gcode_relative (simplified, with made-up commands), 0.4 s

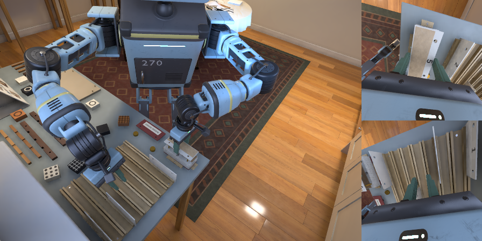R 629 -179 97, 6 32 -95, 70 -69 -18, 24. L 471 55 74, 0 -1 -100, 70 -72 1, 57. Base. Camera 993 -70 767, -69 14 -71, 12 99 8

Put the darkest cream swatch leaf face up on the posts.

T1 G91 G1 X27.1 Y-23.7 Z-7.1 A-3.6 B-8.3 C-1.3 S24.2
T2 G91 G1 X-0.4 Y0.8 Z-2.3 A0.0 B0.0 C0.0 S51.2
